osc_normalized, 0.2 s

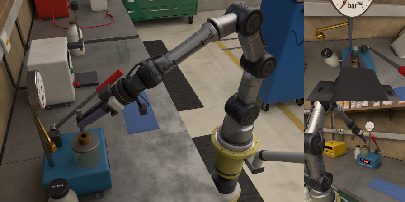R 532 41 260, 77 -17 -62, -21 -98 0, 21. Camera 489 659 781, -19 -77 -61, -97 24 0

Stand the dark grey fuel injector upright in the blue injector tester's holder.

[0.002, 0.003, -0.017, 0.000, 0.000, 0.000, 1.00]
